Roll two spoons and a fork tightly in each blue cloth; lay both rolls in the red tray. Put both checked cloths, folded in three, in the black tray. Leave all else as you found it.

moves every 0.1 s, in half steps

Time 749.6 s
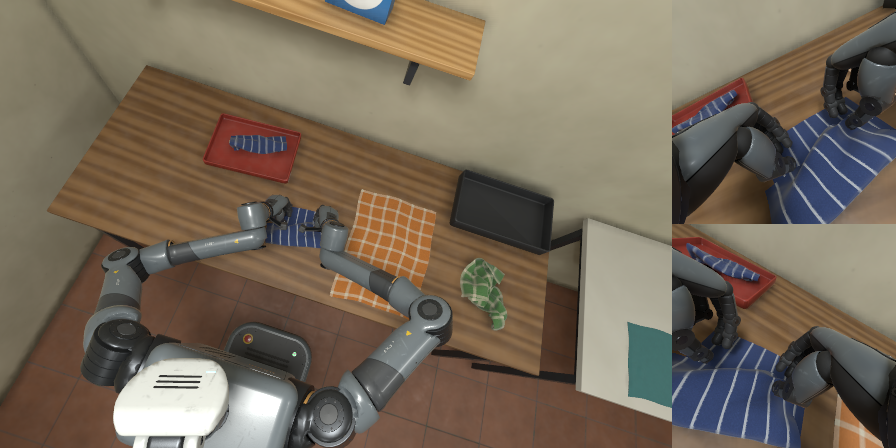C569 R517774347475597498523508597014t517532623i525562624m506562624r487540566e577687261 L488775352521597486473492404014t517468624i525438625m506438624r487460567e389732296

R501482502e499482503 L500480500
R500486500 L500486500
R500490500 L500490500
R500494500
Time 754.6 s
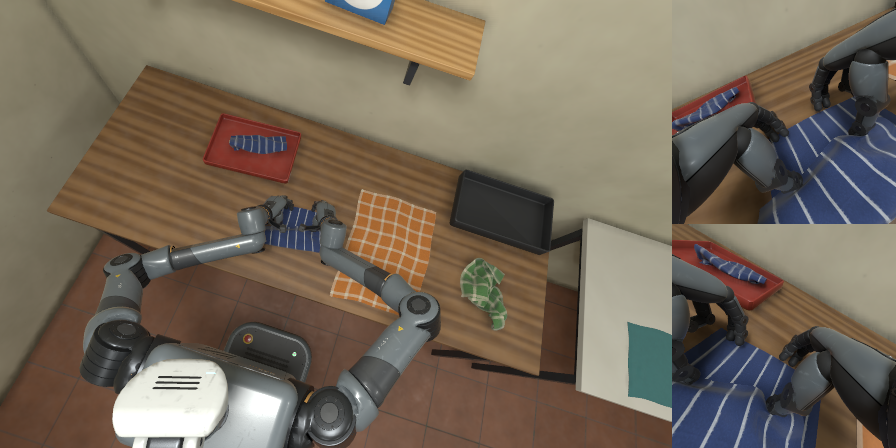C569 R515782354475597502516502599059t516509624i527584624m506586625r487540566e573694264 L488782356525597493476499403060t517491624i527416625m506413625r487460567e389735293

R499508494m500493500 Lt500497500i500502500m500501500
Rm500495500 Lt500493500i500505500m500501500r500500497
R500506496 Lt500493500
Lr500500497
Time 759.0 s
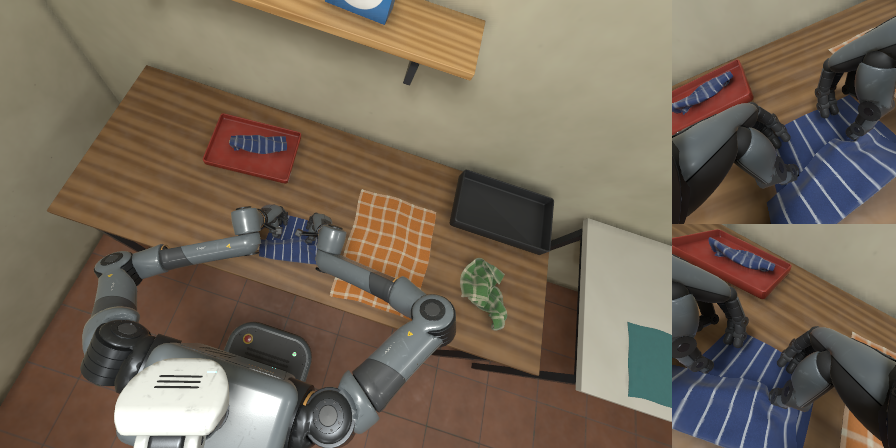C569 R511774338468593483518523595034t517521624i526571625m506571625r487540566e577684261 L485774342521594472476477406034t517478623i526428624m506428624r487459565e385733293

R503496505474504507500t501506499i500496499m500496499r500500498 L502494503474502504500i500502500m500502500
R502498503474504507500t500502500i500499500m500499500r500500501 L501498502473502505500t500496499i500503500m500503500r500500499
R502498503475504506500t500501500i500501500r500500501 L501498502473500505500t500499500i500500501m500501500r500500501
R501498502475504506500m500502500r500500501 L503498501474500504500t500496500i500502500m500502500r500500499
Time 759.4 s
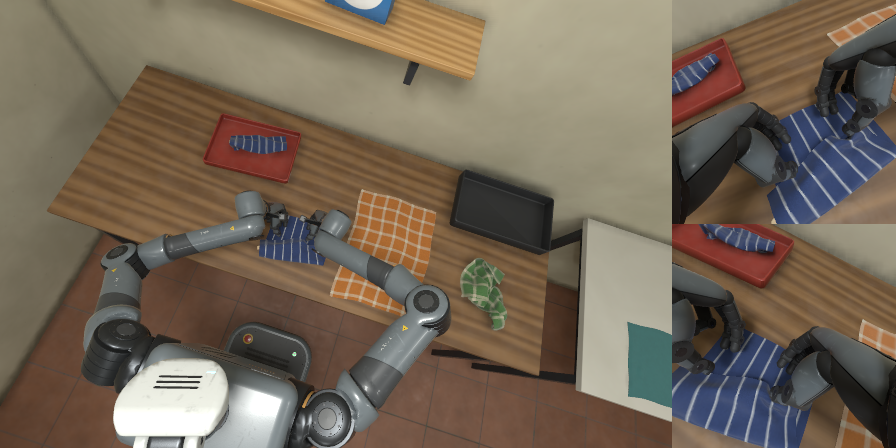C569 R511774339463587467519542589029t517523624i526569625m506569625r487540567e573679266 L485774342518587454477458412029t517475623i526430625m506431624r487460566e390730298

R501500502474504507500m500501500 L503500501474502504500t500501500i500499500m500499500r500500502
R501500502474504507500 L501500502474502504500t500501500i500500499r500500501
R501504502474504507500 L503502501475500506500
R500508500475502506500 L503506498475500506500
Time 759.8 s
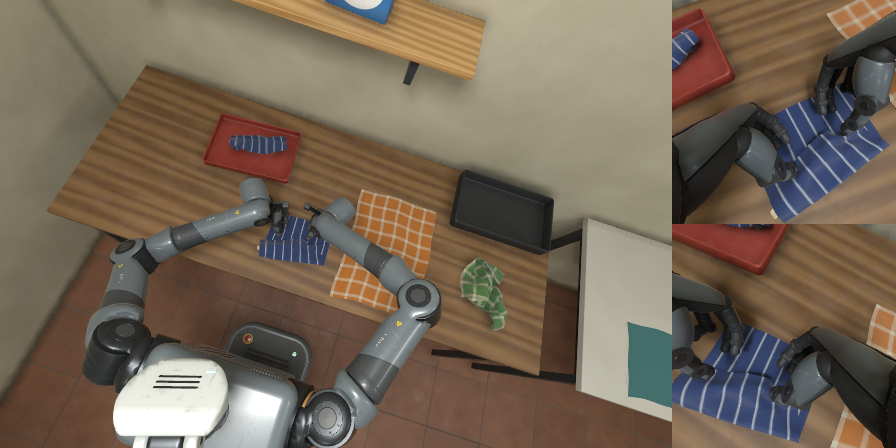C569 R511774339458578454519557580030t517523624i526570625m506570624r487540567e569681270 L485774342515578440478443421029t517476623i526430624m506430624r487460567e395728301

R499512498475500506500 L503510498475500506500
R500514496475500506500 L502514496474500507500
R500514496477500505500 L501514497478500506500
R498512497482500504500 L501512497482500504500
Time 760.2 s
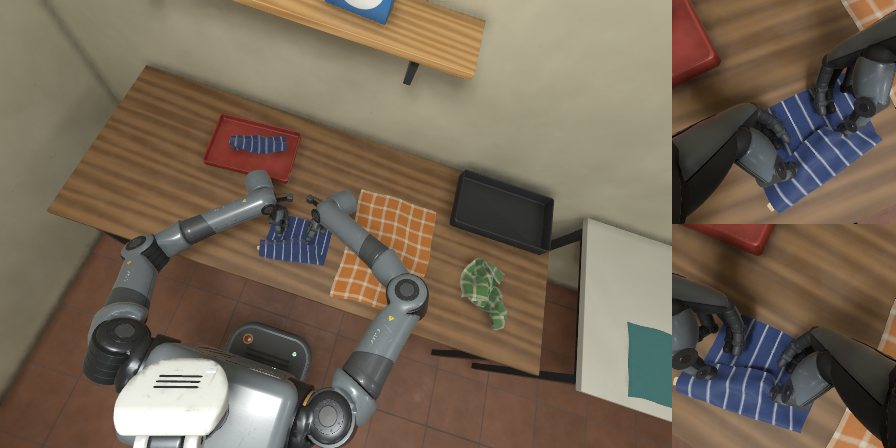C569 R511776337454565440516573567030t517523624i526570625m506570624r487540567e564687274 L486776340512565425482427434030t517476623i526430624m506430624r487460567e402728304

R498510497486500504500 L501510497486500504500
R500506496491500501500 L501506497492500503500
R502502499496500500500 L502502499497500502500
hold
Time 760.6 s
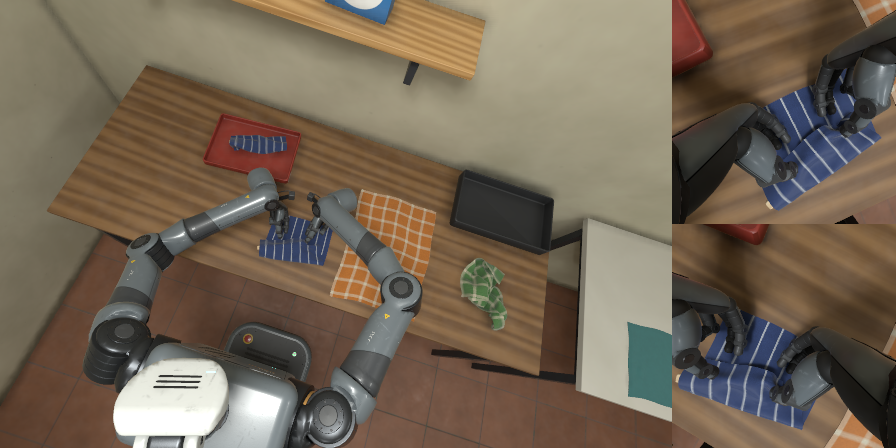C569 R511777337453561436515577562030t517523624i526570625m506570624r487540567e562690275 L486777340511561421483423438030t517476623i526430624m506430624r487460567e405727305

hold
hold
R497500499 L497500499502500499500
R496502500499498498500 L494498501503500498500
R491502501 L492496503505500497500
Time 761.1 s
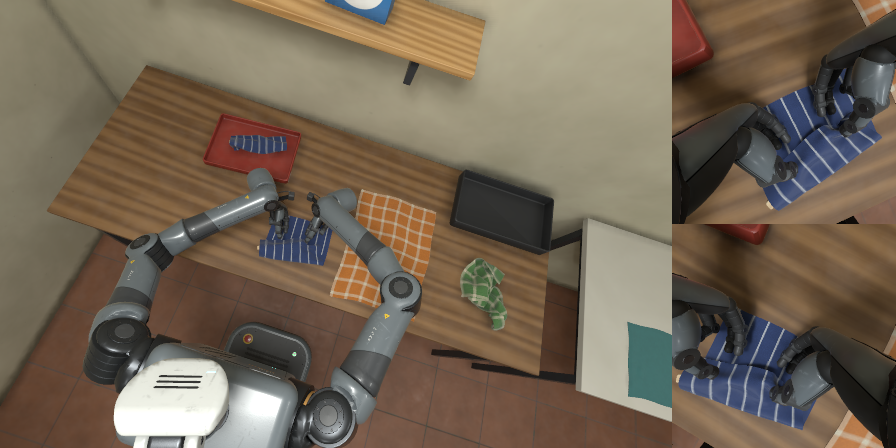C569 R510777337454561436515577562030t517523624i526570625m506569624r487540567e561690276 L485777340511562422483424437030t517476623i526430624m506430624r487460567e404727305

R489502502499498498500 L489494505508500497500
R488502503497498499500m500502501 L489494505508500497500
R488502503497498499500 L489494505508500497500
R488502503497498499500 L489494505508498497500
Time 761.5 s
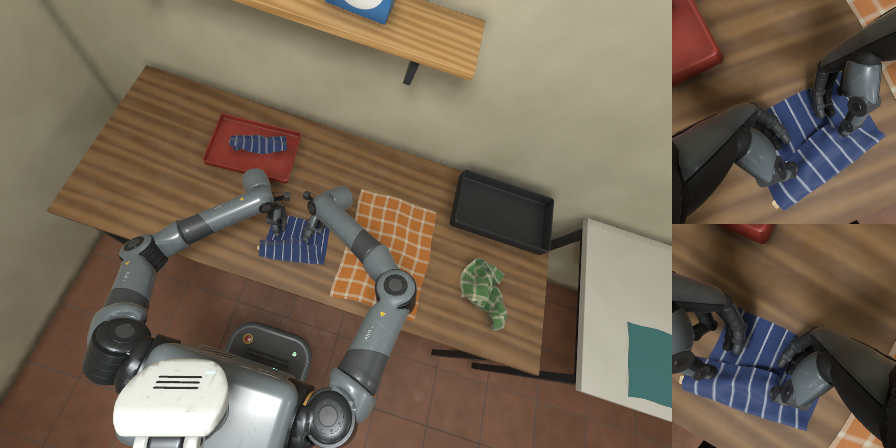C569 R508778337455561434515578561030t517523624i526570625m506568624r487540567e559691277 L483776341512566426481428433030t517476623i526430624m506430624r487460567e400728304

R489502502499496498500m500503501 L489494505508498497500
R487502501499496498500 L488496503505500497500
R488502503496498498500m500504501e482498509 L488496503505500497500
R487502501496498498500e484500508 L489494505508500497500
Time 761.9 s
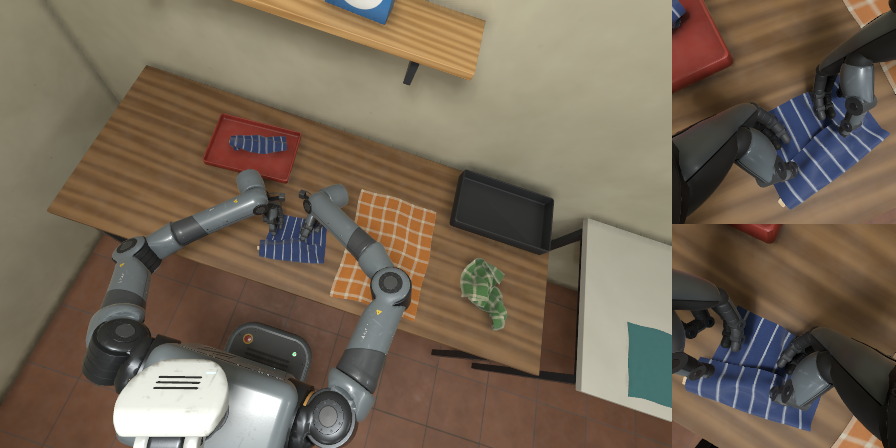C569 R506778338457560433515578561030t517523624i526570625m506568625r487540567e555691279 L481775342514569429480432429030t517476623i526430624m506430624r487460567e396728302

R488504500497496499500e485500507 L490494506508498497500
R492504495m500504501 L489494505508498497500
R492504491m500505501 L489496505508500497500
R494504487496500500500 L489494505507500496500
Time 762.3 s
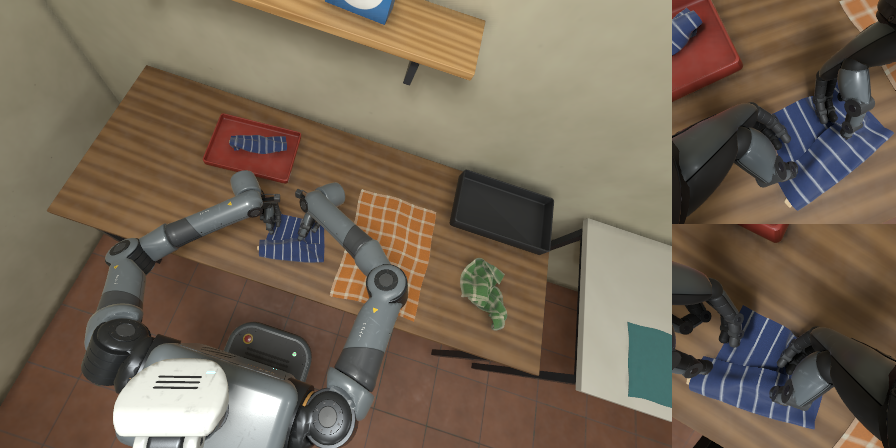C569 R504778338459560431514578560030t517523624i526570625m506569625r487540567e554690280 L478774343516573434479437425030t517476623i526430624m506430624r487460567e393728301

R494504487m500505501 L489494505507500496500
R496504486 L489496505508500497500
R496504486497500502500 L490494504508498497500
R496506486m500505501 L489494502510498496500
